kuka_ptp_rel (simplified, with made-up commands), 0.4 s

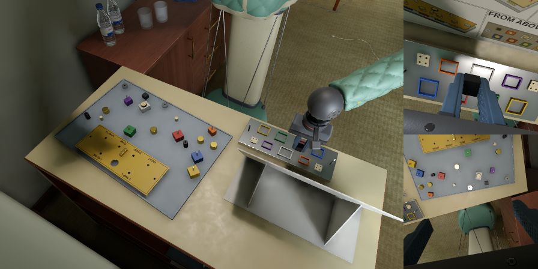R joints 115 35 -93 100 -68 97 -114, 736 -79 1365, 0 0 -100, 0 -100 0, 110. L joints 101 77 -121 116 82 -70 45, 620 495 940, 1 0 -100, 9 -100 0, 20. Torso joints 760. Camera 1184 457 1660, -49 -30 -82, -53 85 1

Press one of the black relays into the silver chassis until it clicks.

R: PTP_REL {A1 -0.05, A2 0.02, A3 -0.01, A4 -0.14, A5 -0.01, A6 0.02, A7 -0.15}
L: PTP_REL {A1 -1.28, A2 5.27, A3 1.16, A4 -2.56, A5 0.00, A6 -0.46, A7 -8.71}
L: GRIP(0.1)
